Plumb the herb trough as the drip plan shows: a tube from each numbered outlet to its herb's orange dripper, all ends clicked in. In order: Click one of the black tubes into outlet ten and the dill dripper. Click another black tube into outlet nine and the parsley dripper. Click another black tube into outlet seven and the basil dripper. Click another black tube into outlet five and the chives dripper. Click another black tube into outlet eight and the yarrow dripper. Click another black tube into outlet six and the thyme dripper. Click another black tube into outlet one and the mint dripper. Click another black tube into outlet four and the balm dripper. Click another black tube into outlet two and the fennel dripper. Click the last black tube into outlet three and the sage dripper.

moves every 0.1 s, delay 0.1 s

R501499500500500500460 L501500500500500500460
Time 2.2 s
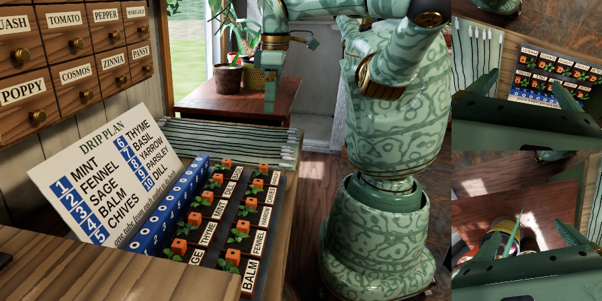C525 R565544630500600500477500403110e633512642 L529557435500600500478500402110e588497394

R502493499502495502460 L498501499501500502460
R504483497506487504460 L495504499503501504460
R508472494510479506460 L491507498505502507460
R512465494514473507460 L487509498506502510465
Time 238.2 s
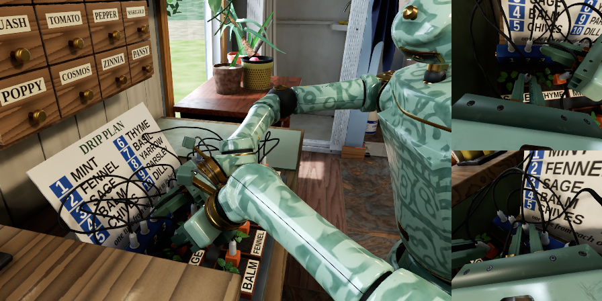C525 R463597382420544460455499589012e540565468 L479599365440572535551500586012e558568290

hold
R500505500 L500506499
R500501500 L500501500
R500498500 L500499500
R500497500 L500497500
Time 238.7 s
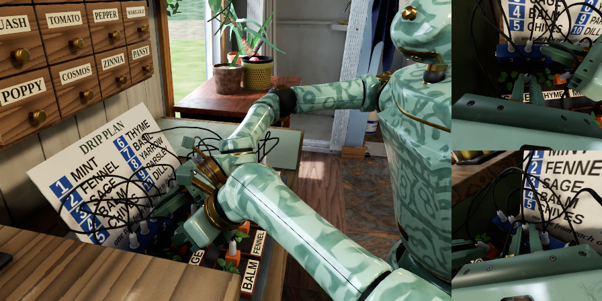C525 R463597382420545460455500589012e540564468 L479599365441572535551500586012e558567290

R500496500
hold
hold
R501498500500500500500 L501499500500500500500
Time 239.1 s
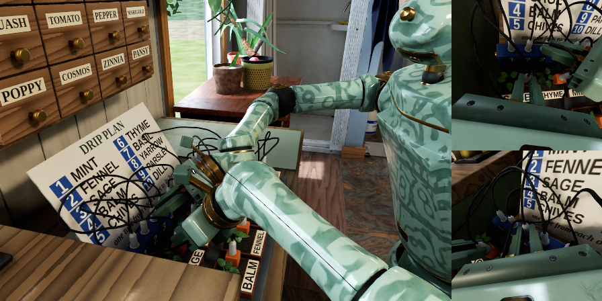C525 R463597382421547461455500590012e540563468 L479599365442574535551500586012e557567290

hold
hold
hold
R501498500500500501510 L501499500500500500510
R501499500500500501509
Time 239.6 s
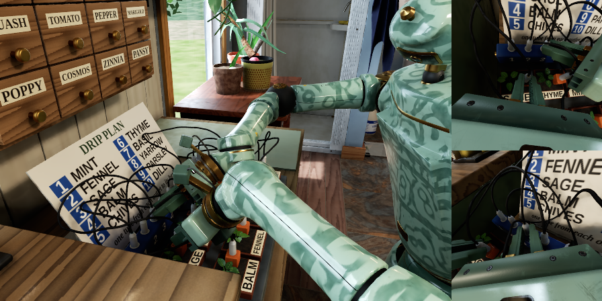C525 R463597382421548461456500590012e540563467 L479599365442574535551499586012e557567290

hold
R501501501
L501500500
R502493501499500500500 L503493499500500501500
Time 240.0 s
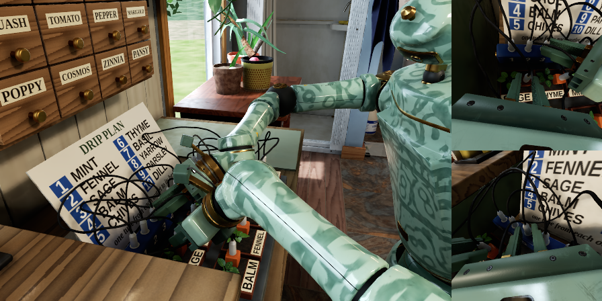C525 R463596382421547461455500590021e540563468 L479599365442574535551499586022e557567290

R505482503499500501500 L506481496
R509466505 L509467495
R511452507 L512453494
R511444506 L512445495
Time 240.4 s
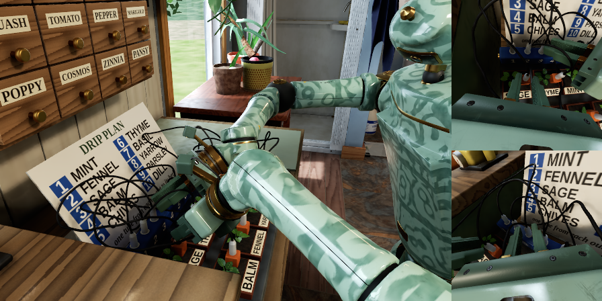C525 R466587384420546461456500590021e540556472 L481589363441573535551500586022e559561288

R508439504e504460507 L509439496
R504442502 L504442498500500500500
R500449500 L501449501
R498461499 L499461502
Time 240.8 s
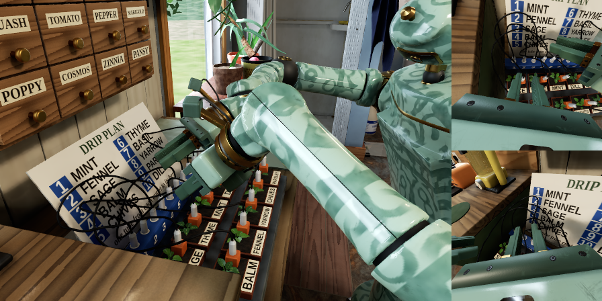C525 R468565385420546461456500590021e541544473 L484567361441573535551500586022e558554289

R498472498 L498472502
R499484499 L498484501
R500493500 L500493501
R500498500
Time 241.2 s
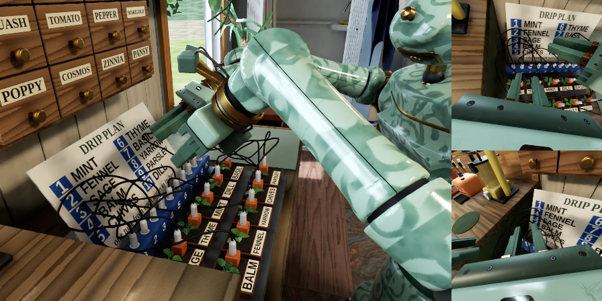C525 R468553385421546461455500590021e543538471 L483555362441573534551500586022e556547292

hold
hold
hold
hold
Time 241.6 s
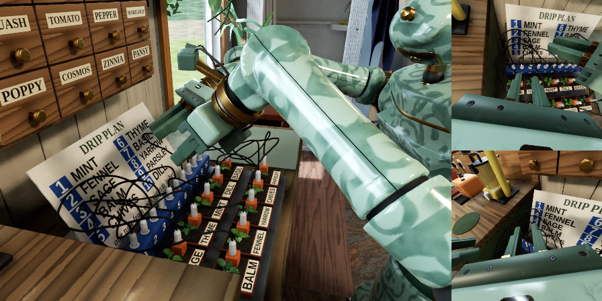C525 R467552385421546461456500590021e543537471 L483554362441573534551500586022e556547292

hold
hold
hold
hold
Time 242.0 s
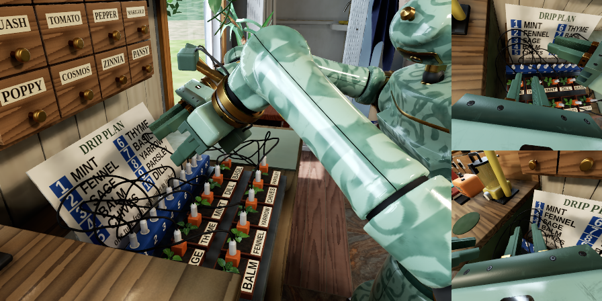C525 R467552385421546461456500590021e543538471 L483555362441573534551500586022e556547292

done
